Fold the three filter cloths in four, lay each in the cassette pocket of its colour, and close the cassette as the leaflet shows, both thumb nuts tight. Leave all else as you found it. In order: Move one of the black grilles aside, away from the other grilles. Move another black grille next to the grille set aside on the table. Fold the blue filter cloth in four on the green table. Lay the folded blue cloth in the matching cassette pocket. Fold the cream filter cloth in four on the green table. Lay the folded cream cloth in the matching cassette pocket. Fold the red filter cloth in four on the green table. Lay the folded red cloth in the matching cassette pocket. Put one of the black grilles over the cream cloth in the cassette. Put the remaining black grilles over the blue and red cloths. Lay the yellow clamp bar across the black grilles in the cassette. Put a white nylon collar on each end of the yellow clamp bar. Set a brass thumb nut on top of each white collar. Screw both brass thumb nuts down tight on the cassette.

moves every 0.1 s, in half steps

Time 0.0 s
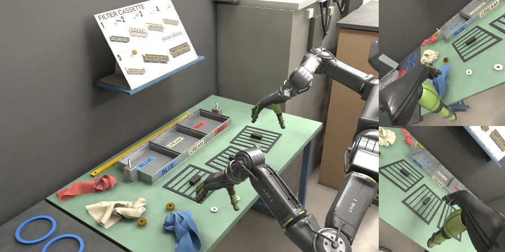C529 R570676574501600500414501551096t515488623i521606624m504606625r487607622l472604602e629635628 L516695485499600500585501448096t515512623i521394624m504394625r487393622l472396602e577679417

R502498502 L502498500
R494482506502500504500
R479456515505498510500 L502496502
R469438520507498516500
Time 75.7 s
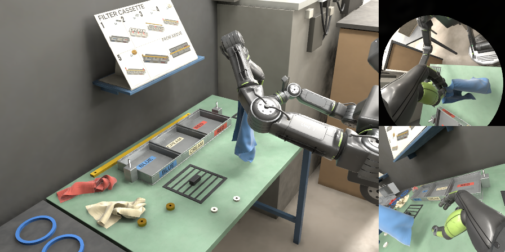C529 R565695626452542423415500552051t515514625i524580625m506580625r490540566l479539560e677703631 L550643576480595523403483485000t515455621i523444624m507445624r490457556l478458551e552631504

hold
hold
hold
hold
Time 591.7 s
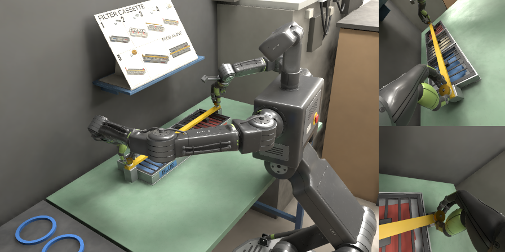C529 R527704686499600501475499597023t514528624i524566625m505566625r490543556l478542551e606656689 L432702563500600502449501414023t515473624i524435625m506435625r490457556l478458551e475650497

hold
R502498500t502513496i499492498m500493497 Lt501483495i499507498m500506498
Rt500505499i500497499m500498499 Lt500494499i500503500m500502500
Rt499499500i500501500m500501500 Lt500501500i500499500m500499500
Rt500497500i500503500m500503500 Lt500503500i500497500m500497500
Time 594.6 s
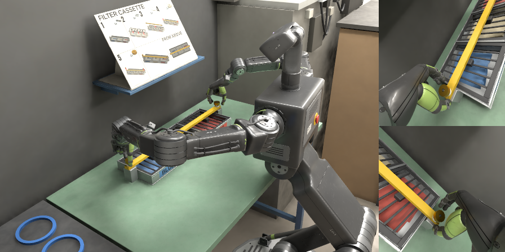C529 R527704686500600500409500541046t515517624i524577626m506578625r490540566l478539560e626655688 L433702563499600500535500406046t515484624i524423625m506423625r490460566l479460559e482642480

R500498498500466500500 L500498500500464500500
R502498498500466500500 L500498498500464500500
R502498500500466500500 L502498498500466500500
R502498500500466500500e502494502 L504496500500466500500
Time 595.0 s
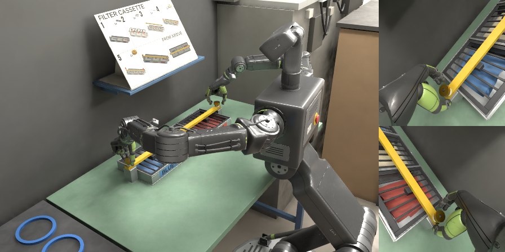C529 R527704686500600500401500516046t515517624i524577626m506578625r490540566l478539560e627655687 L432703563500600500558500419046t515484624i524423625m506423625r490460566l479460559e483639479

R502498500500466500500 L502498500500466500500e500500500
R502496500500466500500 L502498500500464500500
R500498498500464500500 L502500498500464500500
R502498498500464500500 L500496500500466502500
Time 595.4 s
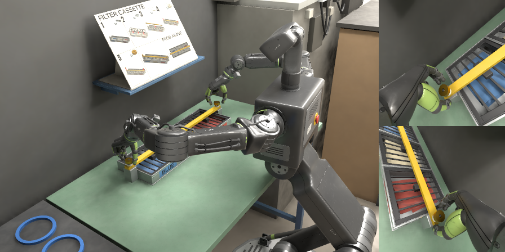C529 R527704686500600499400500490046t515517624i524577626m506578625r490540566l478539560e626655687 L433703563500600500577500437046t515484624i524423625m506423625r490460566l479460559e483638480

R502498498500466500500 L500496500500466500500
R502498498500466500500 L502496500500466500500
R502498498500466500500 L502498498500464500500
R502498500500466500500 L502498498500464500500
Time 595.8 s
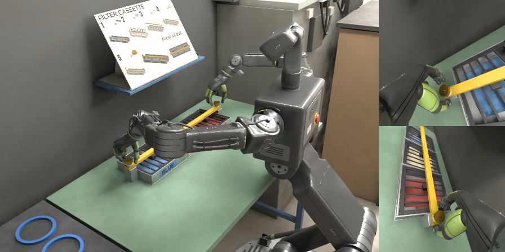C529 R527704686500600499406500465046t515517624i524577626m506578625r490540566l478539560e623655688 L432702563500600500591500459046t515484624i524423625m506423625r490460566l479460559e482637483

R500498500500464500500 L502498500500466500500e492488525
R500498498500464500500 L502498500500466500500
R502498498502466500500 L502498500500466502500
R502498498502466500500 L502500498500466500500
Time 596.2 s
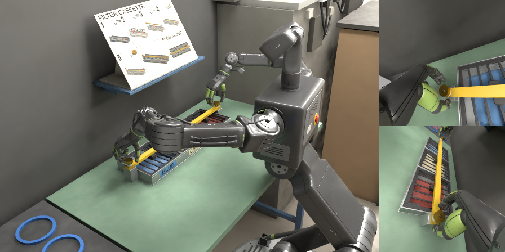C529 R527704686500600499419500442046t515517624i524577626m506578625r490540566l478539560e618656689 L433702564500600500599500484046t515484624i524423625m506423625r490460566l479460559e480636488

R502498498500468500500 L502498498500468500500
R502498500500480500500 L500496498500480500500
hold
R502498498 L502498498
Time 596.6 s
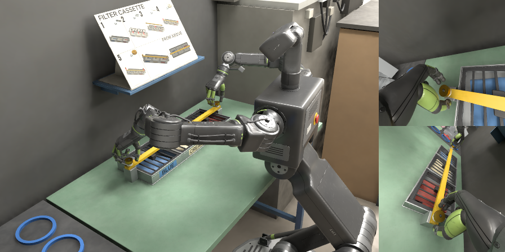C529 R527704686500600499429500430046t515517624i524577626m506578625r490540566l478539560e614657689 L432702563500600500600500499046t515484624i524423625m506423625r490460566l479460559e479635491

hold
hold
hold
Rt500512500i500488500m500488500 Lt500488500i500512500m500512500
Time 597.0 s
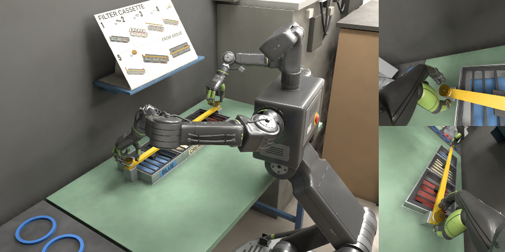C529 R527705686500600500429500430045t515517624i524577626m506577625r490540566l478539560e615657689 L433702563500600500600500499046t515484624i524423625m506423625r490460566l479460559e479635491

hold
Rt500508500i500492500m500492500 Lt500489500i500508500m500511500
Rt501506499i500497499m500498499r500500499l501500499 Lt501494499i499503499m500503499
Rt502515496i499494498m500495497r500500497l501500497 Lt502485496i499507498m499507497r500499498l500500498
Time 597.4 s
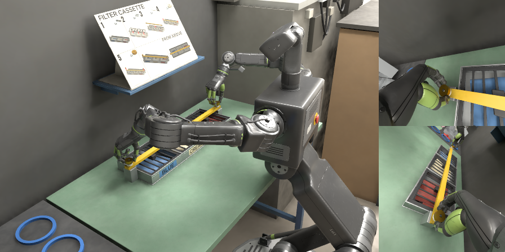C529 R527705686500600500429500430026t515526624i524567625m506567625r490540566l479539559e615657689 L433702563500600500600500499026t515474624i524433625m507432626r490460566l479460559e479635491

Rt503525491i498489496m499489495 Lt503476491i498512496m499512494r500500497
R500496498500508500500t503525491i498488496r500500497l501500497 L502498498500506500500t502475491r500500497l500500497
R500496496500522500500t503526491i498487496m499488496r500500497l501500497e518492499 L502498498500520500500t502474491i498513496m500515494r500500497
R500496496500532502500i499486496r500500497 L500496498500532500500r500500497l501500498
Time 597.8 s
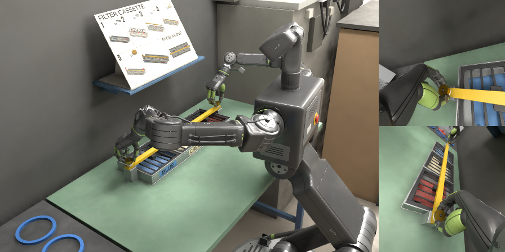C529 R527705686500600500422500438023t515528624i523566625m505566624r490540562l479539555e616656689 L433703564500600499599500489022t516471624i523435625m506433625r490460562l479460556e479635490

R500496496500534502500r500500497l500500498 L500498496500536500500r500500497l501499498e509500477
R500496498500534500500r500500497l500500498 L500498498500534500500t501476491m500513495r500500497l501499498
R500496498500534500500t503525491i498488496m500490496l500501498 L502498498500534500500t500478492i499511497m500512496l500500498
R500496498500534500500t503523493i498489497m500491497r500501498l500501498 L502498498502534500500t500479493i499509497m500511496r500499497l500500498
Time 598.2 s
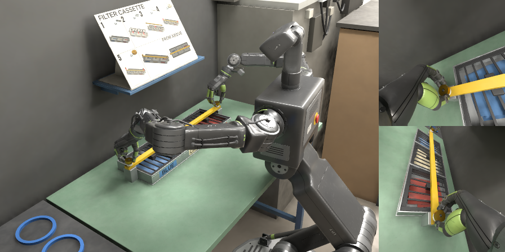C529 R527705686500600499408500460023t514528624i524565625m506565624r490540559l479539553e622655688 L433703563500600499593500463022t516472624i524436625m507433625r490460559l479460554e481636485

R500496498500536500500t503522493r500501498 L500498498502534500500t499481494i499509498m499511496l500500498
R500496498500536502500t503521493i498490497m500492497l500501499 L500498498500534500500t499482494i498508498m499510496
R500496498500534502500t502520494r499501499 L500498498500536500500t499483495r499499499l500499499
R500496498500534500500t502519494i499491497m500493497l500501499 L500498498500536500500t499484495i499507498m500509497l500499499
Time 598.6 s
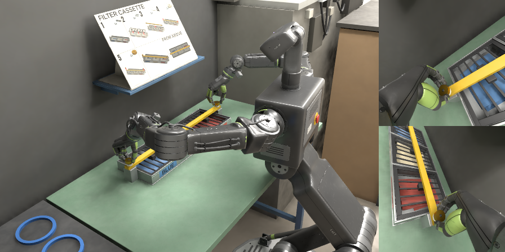C529 R527705686500600499401500485023t514528624i524566625m506565625r490541557l479541552e626655688 L433702563500600499580500440023t516472624i524436625m506434625r490459557l479459552e482638481

R500496498500536500500t502518495r500501499l500501499 L500498498500534500500r499499499
R500496498500536500500i499491498r500502499 L500498498502534500500r500498499l500499499
R500496498500534500500t503519494 L500498498502534500500e502504496
R500496498500534500500t503520494 L500498498500534500500t499482495
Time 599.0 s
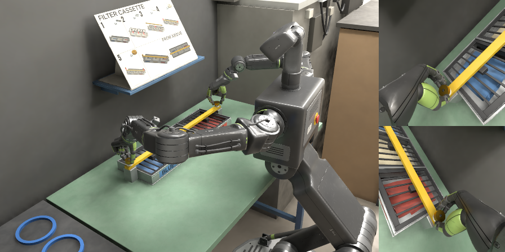C529 R527705686500600500401500511023t514527624i524565625m506565625r490543556l478541551e627655687 L433702563499600500562500422023t516473624i524436625m506434625r490457556l478458551e483640479

R500496498500536502500 L500498498500536500500t499481495i498507498
R500496498500536500500 L500498498500536500500t499481494
R500496498500534500500e492494503 L500498498500534500500
R500496500500534500500t503518495m500493498 L500500498500534500500t498482495i499507498
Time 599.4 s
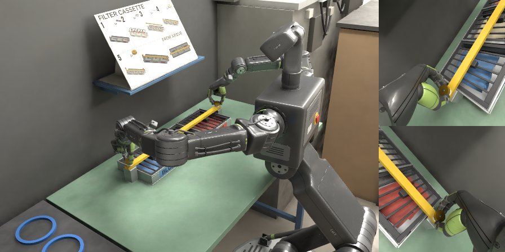C529 R527705686499600500407499537023t514527624i524565625m506566625r490543556l478541551e626654687 L433702563499600500540500408023t516472624i524436625m506434625r490457556l478458551e483642479

R500496500500534500500 L500500498500536498500
R500496498500536500500 L500500498500536498500
R500496498500536500500 L500500498500534500500
R500496500500534500500 L500500498500534500500t497483495i499506498m500508497
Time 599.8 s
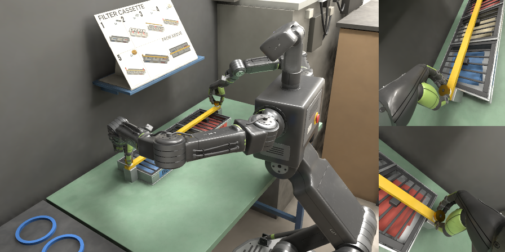C529 R527705686499600500420499560023t514527624i524565625m506565625r490543556l478541551e623655688 L433702563499600500515500401023t516472624i524436625m506434625r490457556l478458551e481645481

R500496498500534500500t502517495i498492497m500494498 L500500500500536500500t497484495
R500496498500536500500m500495498 L500500500500536500500
R500496498500536498500e470496506 L500500500500536500500
R502496500500534498500t503518495m500494498 L500500500500536498500t497482494e490504529
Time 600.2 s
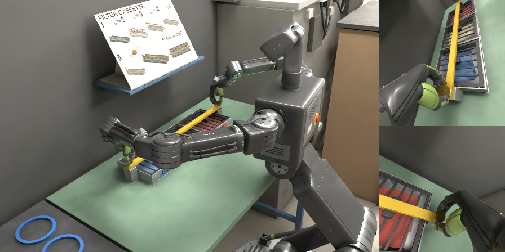C529 R527705686499600500438500579024t514527624i523566625m506566625r490543556l478541551e618655689 L433702563499600501488501401023t516473624i524436625m506434625r490457556l478458551e479648486

R502496500500534500500t504521494i499490497m500492497 L500498500500534498500t497481494i499507498m500509497
R500496500500534500500t504522493i499489497m500491497 L502498500498534500500t498480493i499508498
R500496500500534500500t504524492i498487496m500489496 L502500500500536500500t498479493m500510496
R500496500500536500500m500490496 L502500500500536500500
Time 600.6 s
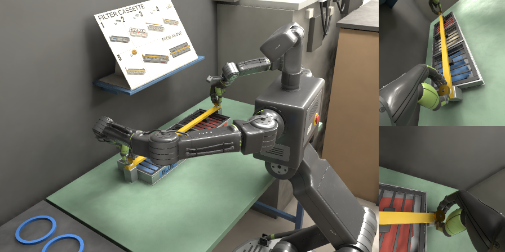C529 R527705686499600500460500592023t514528624i524566625m506565625r490543556l478541551e611655689 L433702563499600501463501407022t515472624i524436625m506434625r490457556l478458551e476649492

R500496498500536498500t504523493i498488497 L502498502498536500500t498480494
R502496498500526498500 L502498502498528498500
R502496498500512500500t503521494i499489497m500491497
Rt503519494m500492497 Lt497482494i498507498m500509497
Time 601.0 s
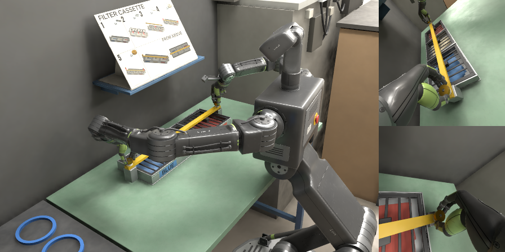C529 R527705686499600500475500597023t514528624i524566625m506566625r490543556l478541551e606655689 L433702563500600501450501414022t515472624i524436625m506434625r490457556l478458551e475650498

Rt503517495i498490497m500493498 Li498506498m500508497
Rt503515496i498491498m500494498 Lt497483495
Rt503514496
Ri499492498 Lt497481494i499507498m500509497
Rt502513497m500494498
Rt502512497m500495498
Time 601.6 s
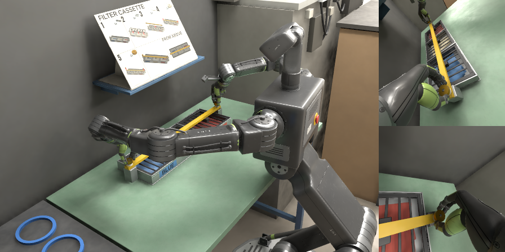C529 R527705686499600500475500597024t515527624i524566626m506566625r490543556l478541551e606655690 L433702563500600501450501414023t515472624i524436625m507434625r490457556l478458551e475650498

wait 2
Rt501506499i499496499m500497499 Lt499490497i499504499m500505498
Rt500500501i500499500m500499500 Lt500501500i500501500m500501500
Rt500498500i500502500m500502500 Lt500502500i500498500m500498500
R502496498t500496500i500504500m500504500 Lt499504500i500496500m500496500
Rt500490499i500511499m500511499r500499502l500499501 Lt499509500i500488500m500489500r500501502l500501501
Rm500511500r500500504l501497503 Lt500510500i500488500r500503503l501503503
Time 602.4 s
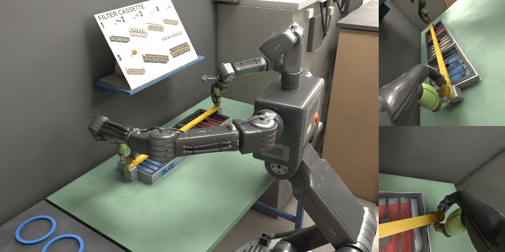C529 R527704686500600500475500597034t515522625i524571626m506571625r490543556l478541551e606655689 L432702563500600501449500414033t515478624i524431625m507429625r490457556l478458551e475650498

Rm500506500r500499503l501498505 Lt500506500i499492500r500501505l500501504
Rt500498500i500502500r500498506 Lr500501503l500501503
Rr500498505 Lr500499505l500501506
Ri500499500r500499505l500501503 Lr500501505
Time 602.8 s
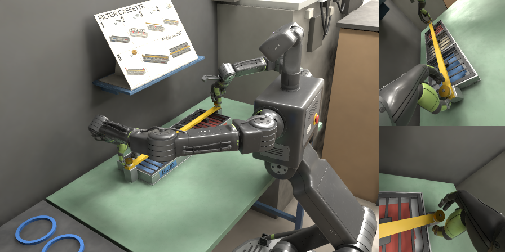C529 R527704686500600500475500597047t514516624i524578625m506578625r490541562l479539556e606655690 L433702563500600500449500414047t515484624i524423625m507422625r490459560l478460555e475650498

Rr500500502l500500503 Lr500501505
Rr500500502l500500502 L502500498l501500501
R502498500500492500500l500500502 L502500498500492502500
R502498500500478500500 L502498500500478502500e507490478
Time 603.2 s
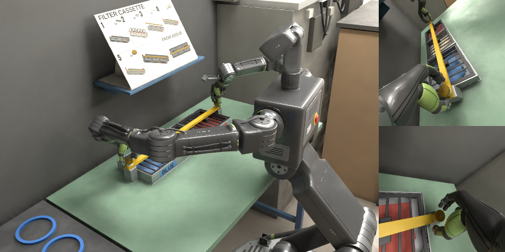C529 R527704686500600500473500596046t514516624i524577625m506577625r490540566l478539559e606655690 L433703563500600500451500413047t515484624i523423625m507422625r490460566l479461559e475650497

R502498500500470500500 L502496498500470500500
R504498500500466500500 L502496498500466500500
R502498498500464500500 L502500498500464500500
R502498498500466502500e530494498 L502498500502466500500
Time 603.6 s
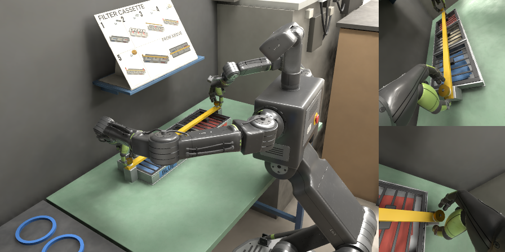C529 R527704686500600500450500587046t514516624i524577625m506577625r490540566l478540560e613655689 L433703563500600500474500403047t515484624i523423625m507422625r490460566l479461559e477648490

R502498500500466502500 L500496500502466502500
R502498500500466500500 L502496500500466502500
R502498500500466500500 L502498500500466500500
R502498500500466502500 L502498500500466500500
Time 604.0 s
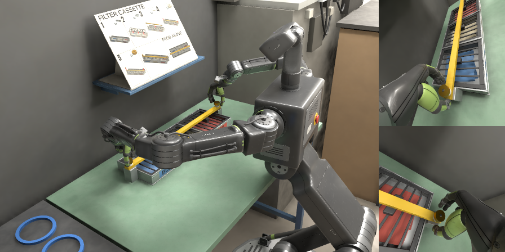C529 R527704686500600500429500571046t514516624i524577625m506577625r490540566l478540560e619654689 L433703563500600500500500400047t515484624i523423625m507422625r490460566l479461559e479647484

R502498500500466502500 L502498498500466502500e511482481
R502498500500466500500 L502498498500466502500
R502496500500466500500 L502496498500466500500
R500496500500466500500 L502498500500466500500
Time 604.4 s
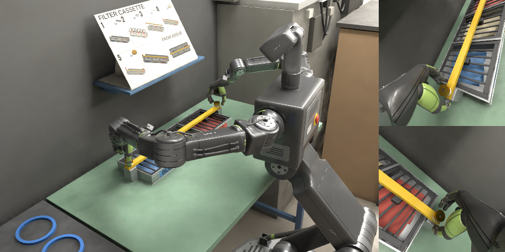C529 R527704686500600500413500550046t514516624i524577625m506577625r490540566l478540560e624655688 L433703563500600500525500403047t515484624i523423625m507422625r490460566l479461559e482644480

R502498500500466500500 L500498500500464500500
R502500500500466502500 L500498500500464500500
R502498500500466502500 L502496500500466502500
R502498500500466500500 L502496498500466502500
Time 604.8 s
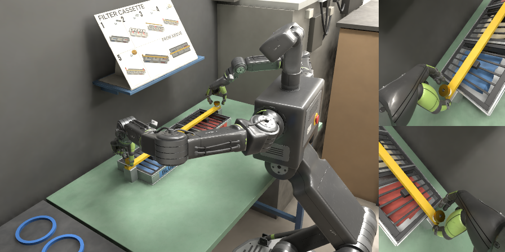C529 R527704686499600500404499526046t514516624i524577625m506577625r490540566l478540560e627655687 L433703563499600500550500413047t515484624i523423625m507422625r490460566l479461559e483641479

R502498498500464500500 L502498498500464500500
R502498498500464500500 L502498500500464500500
R502498500500466500500e496494502 L502498500500466500500
R500498500500466500500 L502498500500466500500e496498506
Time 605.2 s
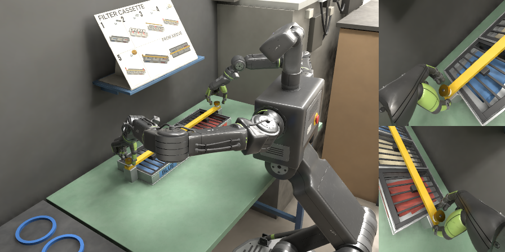C529 R527704686500600499400500500046t514516624i524577625m506577625r490540566l478540560e627654687 L433703563499600500571500429047t515484624i523423625m507422625r490460566l479461559e483638479

R500498498502466500500 L502498500500466500500
R502500498502464500500 L502500498500466500500
R502498498500464500500 L500496500500464502500
R502498498500466500500 L502496500500464500500
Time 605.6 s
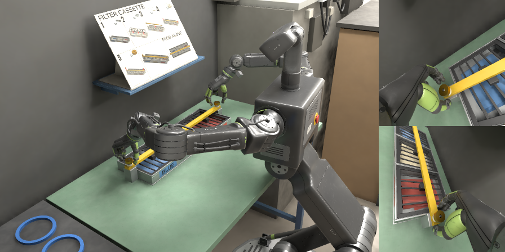C529 R527704686500600500403500474046t514516624i524577625m506577625r490540566l478540560e625655688 L432703563499600500587500450047t515484624i523423625m507422625r490460566l479461559e482638481

R502498500500466500500 L502496500500466500500
R502496500500466500500 L502498498500466500500
R502498498500466500500 L502500498500466500500
R502498498500466500500 L502500498500466500500e492486527
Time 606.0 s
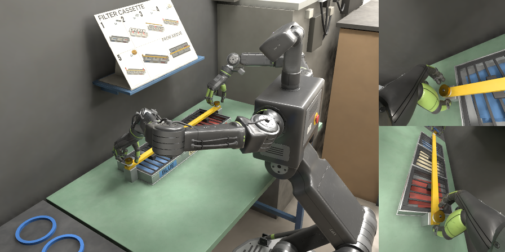C529 R527704686500600499413499450046t514516624i524577625m506577625r490540566l478540560e620656689 L433703563500600500597500474047t515484624i523423625m507422625r490460566l479461559e481637485

R500498498500464500500 L502498500500466500500
R502498498500464500500 L500496500500464500500
R502498498500474500500 L500498498500472500500
R502498500502488500500 L502498498
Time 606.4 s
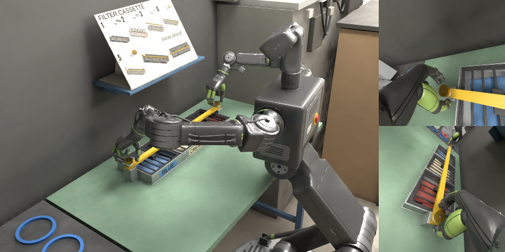C529 R527704686500600499428499431046t514516624i524577625m506577625r490540566l478540560e615657689 L432703564500600500600500498047t515484624i523423625m507422625r490460566l479461559e479635491

hold
R502496498500500500500
hold
R500498498
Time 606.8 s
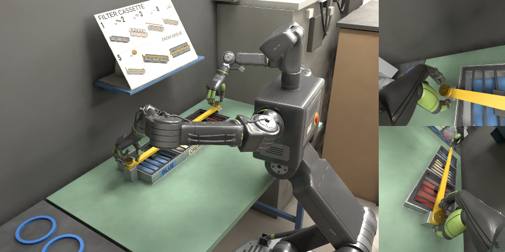C529 R527704686500600499429499430046t514516624i524577625m506577625r490540566l478540560e615657689 L433703563500600500600500499047t515484624i523423625m507422625r490460566l479461559e479635491

hold
hold
R502500498
hold
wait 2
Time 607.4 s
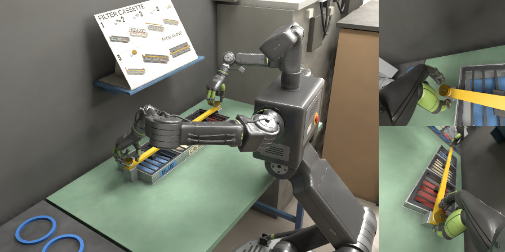C529 R527705686500600499429499430046t514516624i524577625m506577625r490540566l478540560e615657689 L433703563500600500600500499047t515484624i523423625m507422625r490460566l479461559e479635491

Rt501512500i500488500m500488500 Lt500488500i500511500m499512500
hold
Rt500511500i500489500m500489500 Lt500489500i500511500m500511499
Rt500506499i499497500m500497499r500500499l501500499 Lt501495499i500502500m500503499r500500499
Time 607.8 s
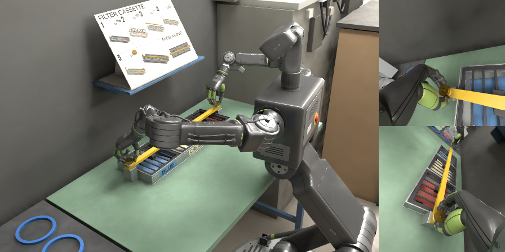C529 R527705686500600499429499430025t515526625i524566625m506567626r490540566l478540560e615657689 L433703563500600500600500499026t515474624i524433625m506433626r490460566l479461559e479635491

R500498498t501515496i499495498m500494497r500500497l501500498 Lt502486496i499505498m500506497r500500497l500499498
Rt502525491i498490496m500489494l501500497 Lt503476492i499509497m499511495l500500497
R500498498500508500500t502525491r500500497 L500498500500508500500t502475491i499511496m499512495r500500497
R500496498500522500500t502526491i498488497m499486495r500500497l500500498e518492499 L500496498500520500500t501482495i499509498m500510497r500500497l501499498
